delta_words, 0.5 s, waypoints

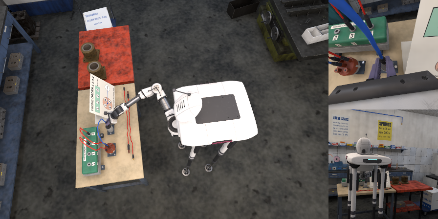R -575 1843 717, -66 71 -23, -31 1 95, 15. Base. Camera 2018, -3 91 42, 100 3 0

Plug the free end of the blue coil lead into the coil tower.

R left 3 down 7 tipaway 1 close 14 B500500500
